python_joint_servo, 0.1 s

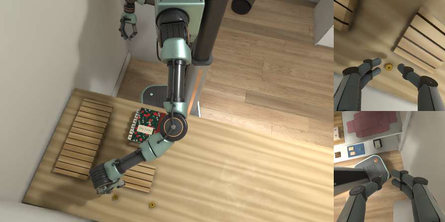R joints -30 1 138 23 -100 31, 276 -148 83, 12 38 -92, 91 -42 -6, 8, tips 0 -13 146, 12 12 146, -12 12 147. L joints -9 69 67 73 -75 -12, 340 684 70, -3 1 -100, -98 -18 3, 35, tips 0 27 146, 12 -26 147, -12 -26 147. Torso joints 772. Base. Camera 168 867 1245, -7 -42 -90, -100 6 5
right.servo_j([-0.516, 0.011, 2.405, 0.406, -1.742, 0.549])
right.gripper.move(0.008)
right.move_thumb(0.000, -0.013, 0.146)
right.move_index(0.012, 0.012, 0.146)
right.move_middle(-0.012, 0.012, 0.147)
left.servo_j([-0.160, 1.205, 1.162, 1.271, -1.301, -0.214])
left.gripper.move(0.035)
left.move_thumb(0.000, 0.027, 0.146)
left.move_index(0.012, -0.026, 0.147)
left.move_middle(-0.012, -0.026, 0.147)
torso.move(0.772)
base.move(0.000, 0.000, 0.000)

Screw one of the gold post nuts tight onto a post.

right.servo_j([-0.515, 0.013, 2.404, 0.407, -1.741, 0.551])
right.move_thumb(0.000, -0.013, 0.145)
left.servo_j([-0.088, 1.170, 1.016, 1.267, -1.286, -0.305])
left.gripper.move(0.036)
left.move_index(0.012, -0.025, 0.147)
